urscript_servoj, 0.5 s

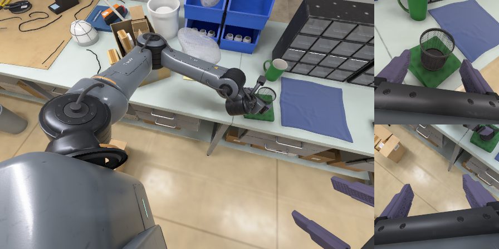R joints 119 46 -87 117 -63 38 -99, 397 -58 375, -5 56 -83, 99 16 5, 94. L joints 65 53 -76 112 -48 -64 -51, 614 266 136, 81 18 -56, 22 -98 0, 94. Torso joints 513. Base. Camera 184 55 673, 17 38 -91, 92 -40 0
servoj([2.0741, 0.8021, -1.5184, 2.0502, -1.1037, 0.6605, -1.7317]) # right
rq_move(0) # right
servoj([1.1368, 0.9331, -1.3186, 1.9530, -0.8349, -1.1118, -0.8919]) # left
rq_move(0) # left
set_torso([0.513])
set_base([0.000, 0.000, 0.0000])

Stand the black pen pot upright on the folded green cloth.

servoj([1.1284, 0.8633, -1.1357, 1.9667, -1.3120, -1.0597, -0.5810]) # left
set_base([0.000, 0.000, 0.0001])
